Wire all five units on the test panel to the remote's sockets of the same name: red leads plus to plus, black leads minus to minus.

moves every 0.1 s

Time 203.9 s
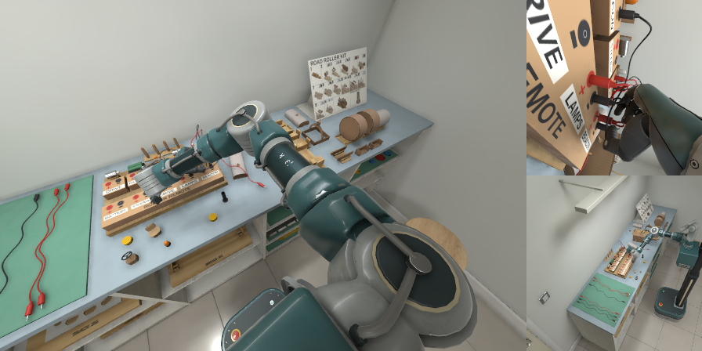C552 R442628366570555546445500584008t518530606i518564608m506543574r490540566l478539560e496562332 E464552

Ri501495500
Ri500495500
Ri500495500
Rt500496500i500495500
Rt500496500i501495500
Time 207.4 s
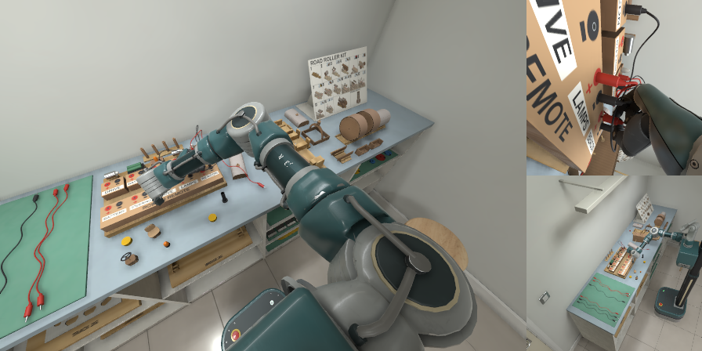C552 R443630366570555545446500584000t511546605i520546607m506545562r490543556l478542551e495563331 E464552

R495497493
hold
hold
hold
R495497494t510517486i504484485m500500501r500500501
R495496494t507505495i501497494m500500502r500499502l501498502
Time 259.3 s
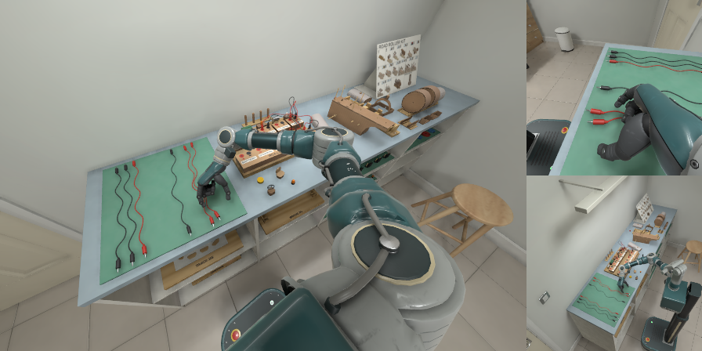C552 R458636329518584448406500467048t515503624i515589624m506543574r490540566l479540559e546580336 E464552

hold
hold
hold
R502500496502494497500
R505501494503488494500
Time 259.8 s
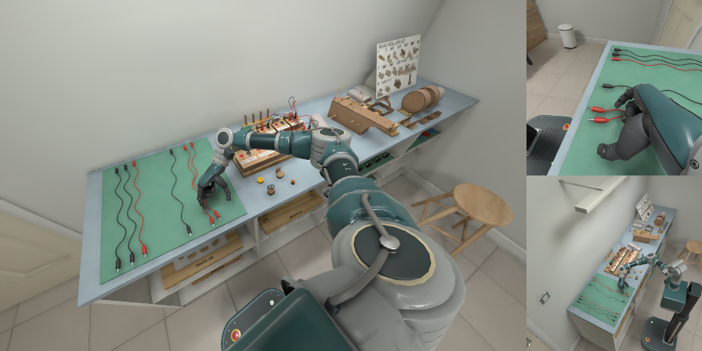C552 R459637329523584451408503462048t515503624i515589624m506543574r490540566l479540559e544581336 E464552

R506501492504484493500
R506501492504484492500
R506504492504486493500
R505508494503489494500
R505511498502494497500
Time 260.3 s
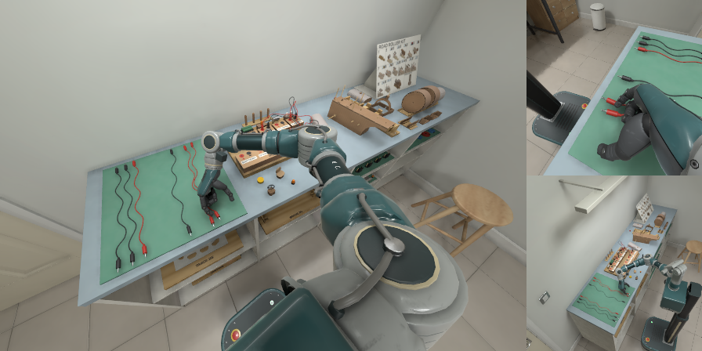C552 R463640326544583464421517441048t515503624i515589624m506543574r490540566l479540559e536579337 E464552

R505510501
R508506504e504500500
R510502506500500500500e504497501
R510499507
R510499506
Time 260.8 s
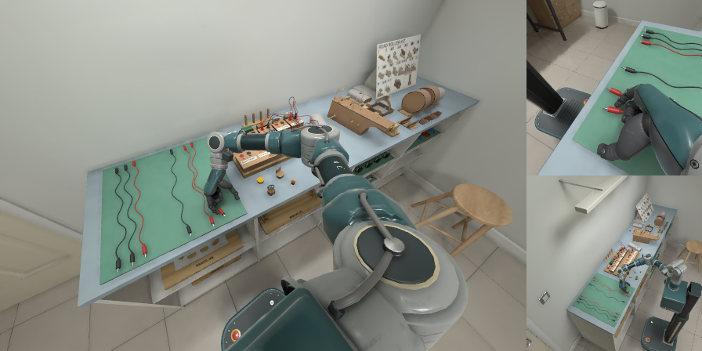C552 R468642330544583465421517441048t515503624i515590624m506543574r490540566l479540559e538579337 E464552

R509497506
R506493505
R495488504498500503500
R484486503495500507500
R478490503493500509500
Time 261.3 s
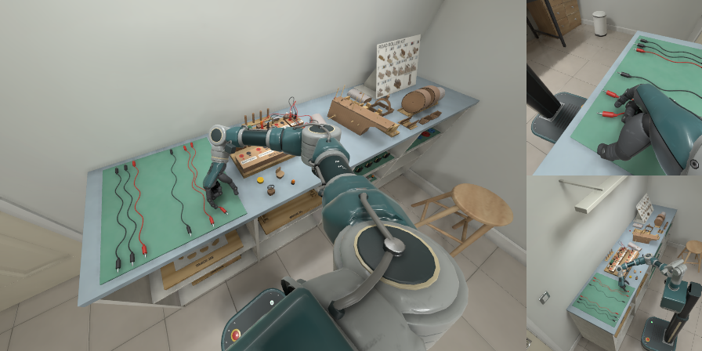C552 R465637332538584461420508440048t515503624i515590624m506543574r490540566l479540559e538579337 E464552

R480495503493500509500
R488498502
R496499500499500502500
hold
R500500498
hold
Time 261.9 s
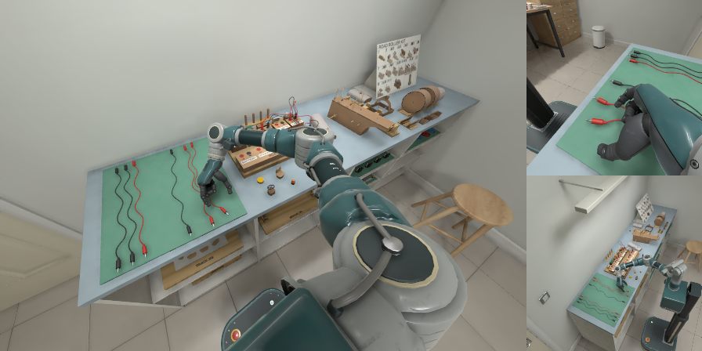C552 R461637333532584456420500440048t515503624i515590624m506543574r490540566l479540559e534581337 E464552

hold
R501501497500498500500t500503496i500494491
R501503494500497500500t501509489i501489483
R501504493500497500500t501511484i501490485
R501504493500496500500t501510487i502491492
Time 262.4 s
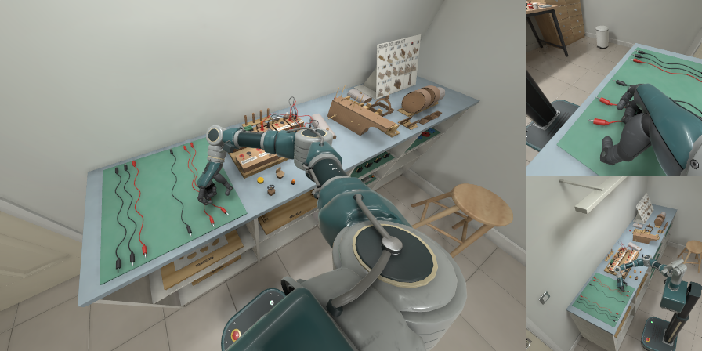C552 R461638331534584457422499437030t516514610i516577608m506543574r490540566l479540559e533582337 E464552

R502504494501496500500t501511493i502490498
R502504494501497499500t501510498i501495500
R502504493500497500500t501509499i500495500
R501504493500496500500t500501500i500498500
R501503493500496500500t500503498i502491497m500500498r500500498l500500499
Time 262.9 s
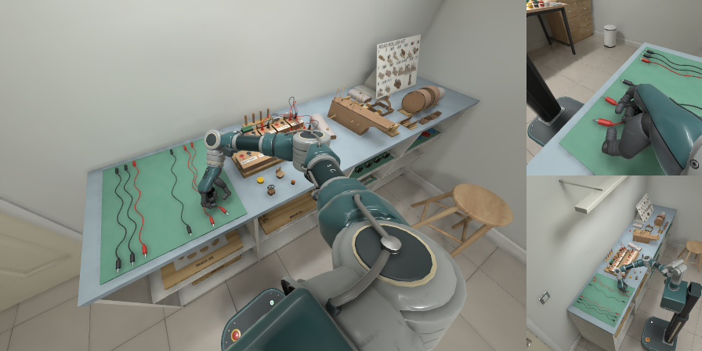C552 R462641329537584460427500432015t517526606i517568607m506543574r490540566l479539559e532583336 E464552

R501503493500497500500t499497500i500498500m500501500r500500501l500499500
R502504493500497500500t500501500r500500501
R502505494500497500500t501507498i501494498m500500499r500500499l500500499
R501505495500497500500t501501501i500501501m500500501r500500499l500500501e496499500
R500506495500498500500t500500501m500500501r500500501l500500501
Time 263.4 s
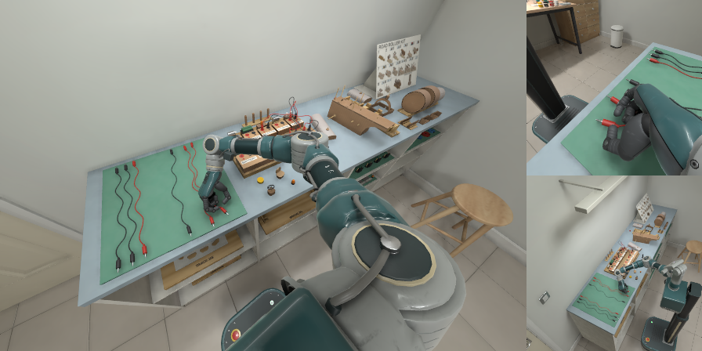C552 R463643326539584462431500428010t518529606i518563607m507544574r490540565l478539559e532584336 E464552

R500508495500498500500r500500501
R502512495
R501512497
R500511498
R500507498
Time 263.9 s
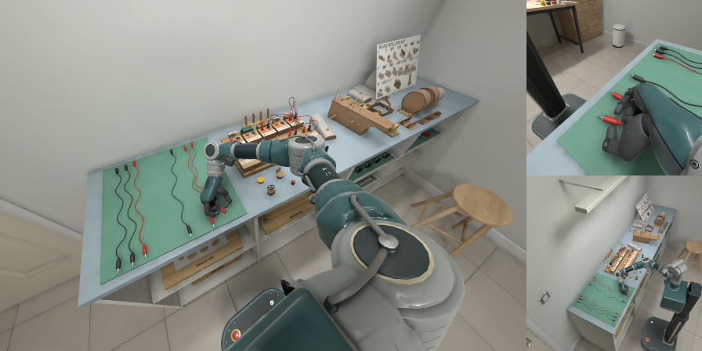C552 R463648325540584463432499427012t518528606i518566608m507544575r490540566l478539560e530586335 E464552

hold
hold
Rt499501500i499499500
Rt499505500i500495500
hold
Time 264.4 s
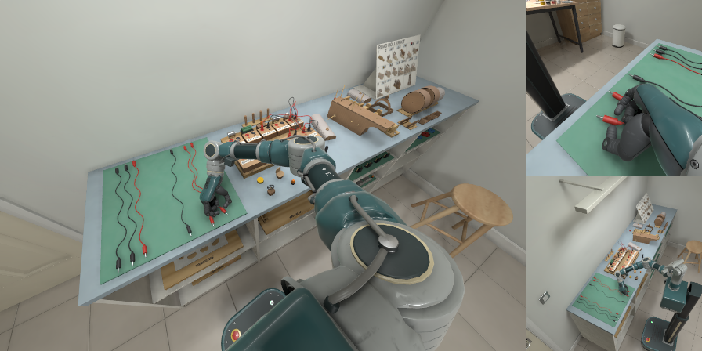C552 R463648326539584463432499427008t518530606i518563607m507544575r490540566l478539560e530586335 E464552

hold
Ri500496501
Ri500496501
Rt499502501i500496501
Rt499503500i500495500
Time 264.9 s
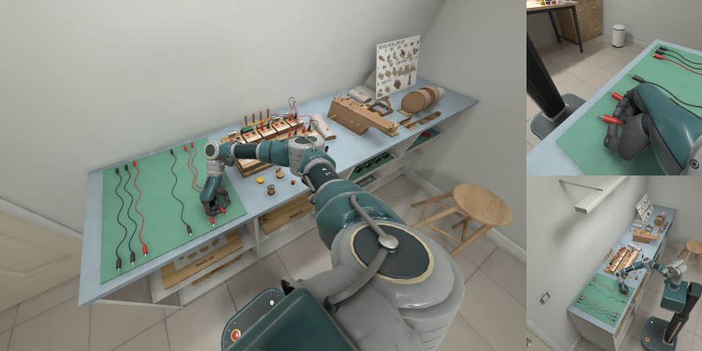C552 R463648326539584463432499427003t518533606i518558608m507544575r490540566l478539560e530586335 E464552

Rt499504500
Rt499501499i500499499
Rt500504498i501496498m500500498r500500498l501500498
Rt500507497i501493497m500500497r500500497
Ri501493497m500500497r500500497l501500497
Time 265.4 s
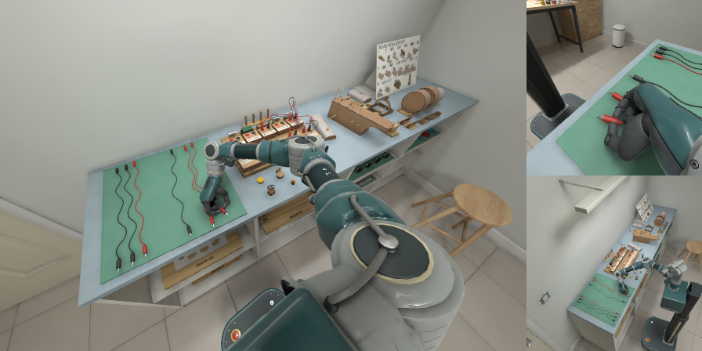C552 R463649325539584463432499427000t518535606i519556607m507544572r490540564l479539558e530586335 E464552

Rt500507497i501493497m500500497r500500497
Rm500500497r500500497l501500497
Rm500500497r500500497
Rt500507497m500500497r500500497l500500498
Rm500500497r500501497l500500498
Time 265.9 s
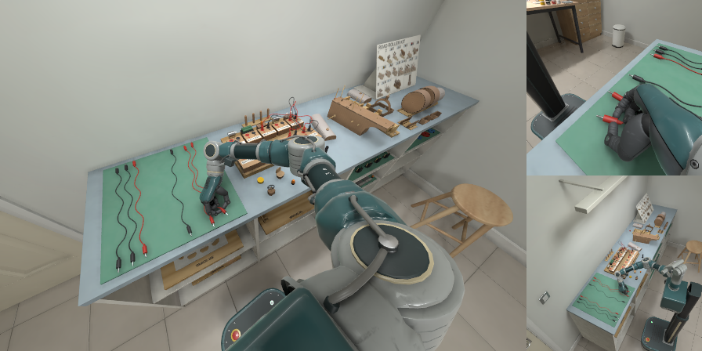C552 R463649325539584463432499427000t518535605i519556607m507544567r490540560l479539554e530586335 E464552

R501501499
R502497499m500500497r500501498l500501498
R502490498
R502482497501500500500m500501497r500501498
R502468496504503502500t500504498i501495498l500501499
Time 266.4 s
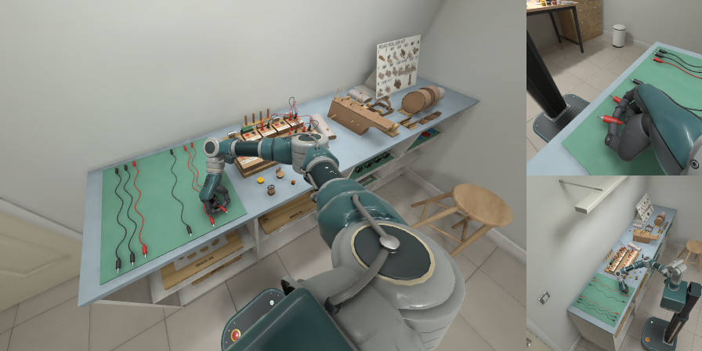C552 R464643325539584464432500427001t518535606i519556608m507545563r490541557l479540552e532584335 E464552

R503454495508506504500t500503499i501496499r499502499e529475508
R504446495510508505500m500500501r499501500l500501500e533470507
R504445493510509505500m500499502r500501501e530473504
R503445493510509505500r500500501e527473502
R502445493510509505500t500504498i500496497l501500501
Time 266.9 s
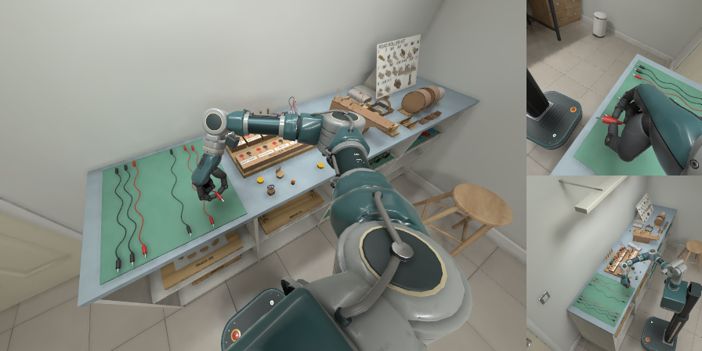C552 R465615323526593476421506439001t518534606i519556608m507544564r490542557l478541552e548570338 E464552

R502445493510508505500
R502446492510508504500t501505498
R502446492510508504500t501506498i501495498m500501499r500500499l500500499
R502447492510508505500t501506497i501494497
R500447495510509505500t500507497r500501499e508474499
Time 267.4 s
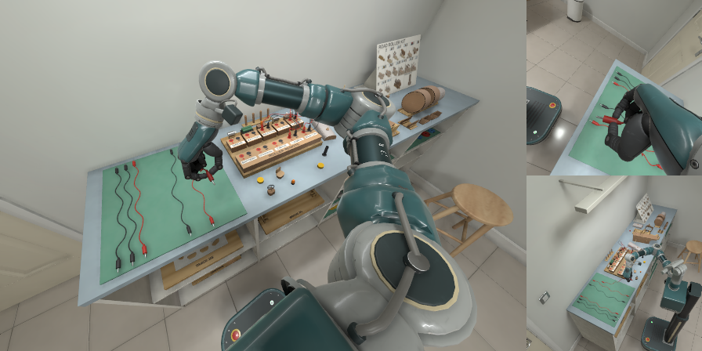C552 R466586320515598491412509453001t518535606i519556608m507545564r490542557l478541551e556557338 E464552

R497449499510509505500t501508496i502493496m500500499r500501499e504474499
R493454505510508505500t501507497l500501500e498478500
R489460512510508505500t501504498i501496498e493482501
R484468522510508505500t500503498e491483501
R479476531510508505500m500500501r500500501l501499501e488487502
